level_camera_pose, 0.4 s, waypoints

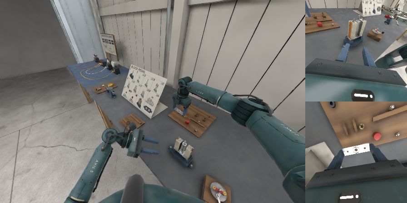R 181 466 517, 0 100 3, 60 2 -80, 78. L 15 453 248, 94 34 -4, -5 2 -100, 40. Base. Camera 547, 0 60 80, 100 0 0
R545617379500600503560502420078 L504613312594534496495502400040 B500500500

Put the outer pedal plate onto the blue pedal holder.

R541595349496594535563529428068
